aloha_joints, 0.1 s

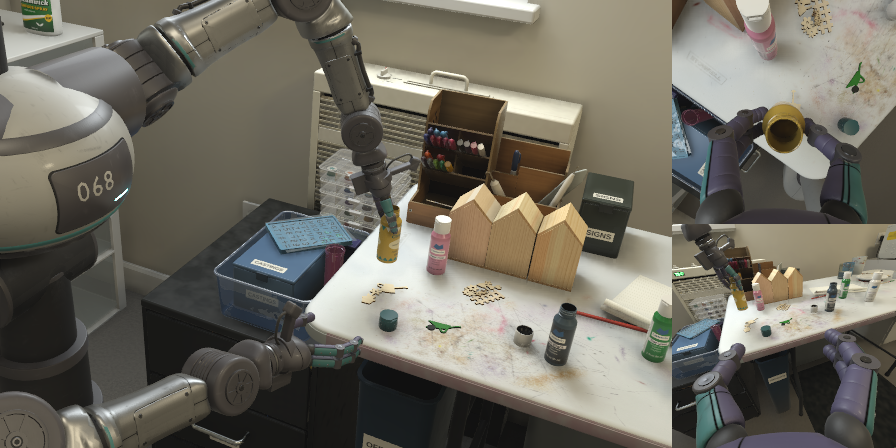R joints 42 14 99 87 26 2 -72, 322 146 120, 31 94 -14, 95 -32 0, 65, tips 0 -39 96, 8 38 97, -8 38 97. L joints 138 43 -30 102 -26 -1 98, 282 458 115, 29 20 -93, 55 -84 -1, 26, tips 0 19 95, 8 -18 96, -8 -19 97. Torso joints 319. Camera 592 -519 660, -33 81 -48, 91 41 7
[2.415, 0.748, -0.519, 1.782, -0.454, -0.026, 1.706, 0.31, 0.000, 0.019, 0.095, 0.008, -0.018, 0.096, -0.008, -0.019, 0.097, 0.740, 0.242, 1.723, 1.519, 0.457, 0.033, -1.252, 0.79, 0.000, -0.039, 0.096, 0.008, 0.038, 0.097, -0.008, 0.038, 0.097, 0.319]

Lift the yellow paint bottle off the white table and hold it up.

[2.424, 0.675, -0.465, 1.894, -0.480, 0.025, 1.656, 0.13, 0.000, 0.001, 0.089, 0.008, -0.003, 0.092, -0.008, -0.003, 0.092, 0.740, 0.242, 1.723, 1.520, 0.457, 0.033, -1.253, 0.79, 0.000, -0.039, 0.096, 0.008, 0.038, 0.097, -0.008, 0.038, 0.097, 0.319]
